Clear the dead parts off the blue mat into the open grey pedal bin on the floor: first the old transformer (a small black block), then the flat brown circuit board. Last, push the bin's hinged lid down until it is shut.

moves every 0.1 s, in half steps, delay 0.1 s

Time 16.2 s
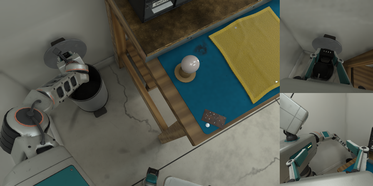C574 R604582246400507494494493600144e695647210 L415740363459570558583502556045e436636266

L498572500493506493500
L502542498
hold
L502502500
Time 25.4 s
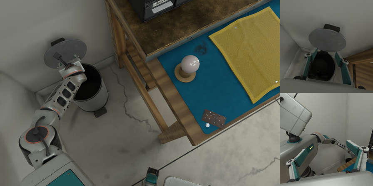C574 R603581244401508494493491599144e703642207 L415750365464573558585498553073e434654258

R501452504e493444482 L499454496e517456495
R501452504e495444485 L499454496498500500500e517456495
R501452504e494444487 L499454496e517454497
R501450504498500500500e496442487 L499454496498500502500e517454497
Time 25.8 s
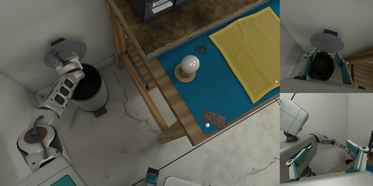C574 R604573245400507494493491599144e701632204 L414742365465574558585499553073e437647257

R501450504e496444489 L499454496e515454497
R501450504e498444491 L499452496e513454498
R502452502e498446491 L501454496e513454498
R500450502e498446491 L499452496e511452498
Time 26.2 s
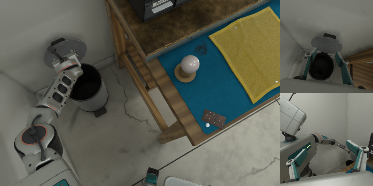C574 R604565245400507494493492599144e701622202 L414734364464574557585500553073e439639256

R500450502498502500500e500446492 L498452498498500500500e513452498
R500454502e500448492 L500456498e514456501
R502462502e502456492 L500464498e518462503
R502472502e501466494 L500472498e510472502
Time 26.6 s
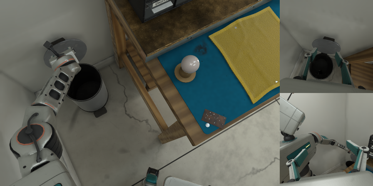C574 R604556246400508495494493600144e701613201 L414726363464574557585500553073e442631256

R502482500e501478496 L500482500e506484499
R500490500e500490500
Re500496502
hold
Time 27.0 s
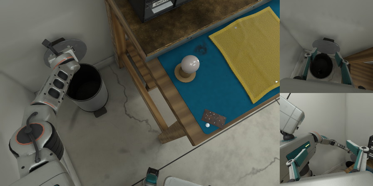C574 R604555246400508495494493600144e701611201 L414724363464574557585500553073e443629256

hold
hold
hold
L518474503502500502533
L539448508502502502500
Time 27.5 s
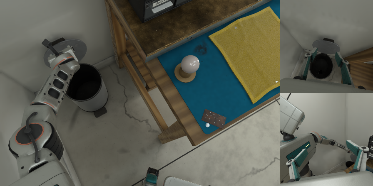C574 R604554246400508495494493600144e701611201 L414724363464574557585500553073e442629256

L562418506504502503500
L573400502504504503500
L581390494505504503500
L582386486505504505500
